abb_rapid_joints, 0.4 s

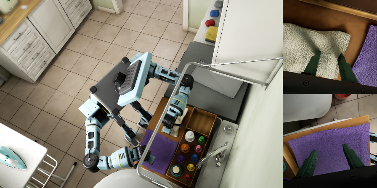R joints 133 44 -96 103 -81 91 -48, 515 -219 94, 0 0 -100, -96 -27 0, 60. L joints 120 21 -89 100 90 -94 96, 478 54 39, -1 4 -100, 29 -96 -4, 42. Torso joints 360. Base. Camera 879 -318 1596, -43 25 -87, 72 68 -16
T_ROB_R: MoveAbsJ [132.5,44.5,-95.7,102.5,-80.9,90.6,-48.2], vmax, fine, tool0;
T_ROB_R: g_MoveTo 60.5;
T_ROB_L: MoveAbsJ [120.0,20.9,-88.6,100.2,89.9,-93.5,96.4], vmax, fine, tool0;
T_ROB_L: g_MoveTo 41.8;
Set_torso [360.4];
Set_base [0.0,0.0,0.0];

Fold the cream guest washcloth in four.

T_ROB_R: MoveAbsJ [132.6,44.4,-95.7,102.5,-80.9,90.6,-48.2], vmax, fine, tool0;
T_ROB_L: MoveAbsJ [119.8,21.6,-88.9,100.8,89.9,-93.7,96.3], vmax, fine, tool0;
T_ROB_L: g_MoveTo 31.4;
Set_base [0.2,-0.2,0.0];
